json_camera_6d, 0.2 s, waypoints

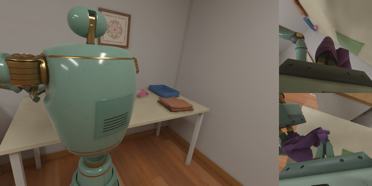R -607 -51 930, -39 92 2, -83 -37 42, 7. L -527 -16 890, 40 13 91, -87 38 33, 4. Base. Camera 564, 11 -94 -31
{"right": {"position": [-0.607, -0.051, 0.930], "rotation": [-0.393, -0.144, -0.908, -0.831, -0.366, 0.418], "gripper": 0.007}, "left": {"position": [-0.527, -0.016, 0.890], "rotation": [0.298, 0.916, -0.268, -0.866, 0.378, 0.328], "gripper": 0.004}, "base": [0.000, 0.000, 0.000]}

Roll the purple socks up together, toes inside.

{"right": {"position": [-0.606, -0.049, 0.929], "rotation": [-0.399, -0.145, -0.905, -0.833, -0.354, 0.424], "gripper": 0.004}, "left": {"position": [-0.528, -0.015, 0.891], "rotation": [0.185, 0.958, -0.221, -0.898, 0.256, 0.358], "gripper": 0.000}, "base": [0.000, 0.000, 0.000]}
